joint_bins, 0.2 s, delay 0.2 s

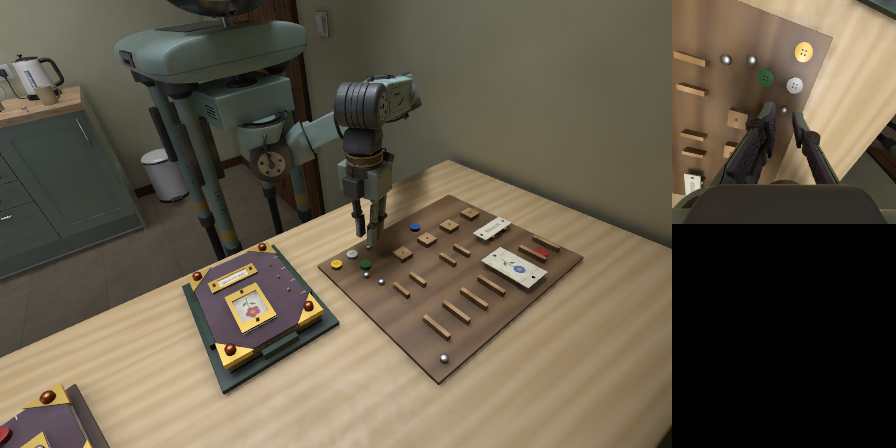R joints -62 106 67 119 -115 -102 15, 605 -11 916, 0 0 -100, -98 -21 0, 22. Torso joints 544. Base. Camera 1003 -375 1324, -66 48 -58, 64 76 -10

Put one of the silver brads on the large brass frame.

128 126 130 130 131 129 127 47 128 128 128 128
